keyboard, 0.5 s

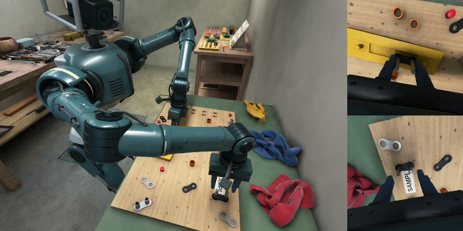R 163 508 316, 0 100 0, -98 0 21, 53. L 11 525 620, -9 99 -4, 34 7 94, 41. Base. Camera 1444, 1 59 81, 100 -1 0

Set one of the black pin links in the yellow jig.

R> d1 f6 L> f7 x9
